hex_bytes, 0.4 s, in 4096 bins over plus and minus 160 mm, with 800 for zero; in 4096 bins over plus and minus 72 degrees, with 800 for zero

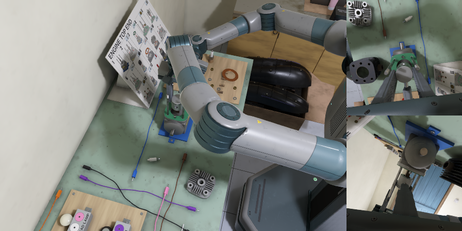R 38 953 795, -28 0 -96, 93 26 -27, 0. L 20 936 734, 0 100 0, -96 0 28, 45. Base. Camera 1924, 0 82 58, 100 0 0

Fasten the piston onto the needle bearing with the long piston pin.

8037FE87E800800800FF8800800800800800800B94800800800
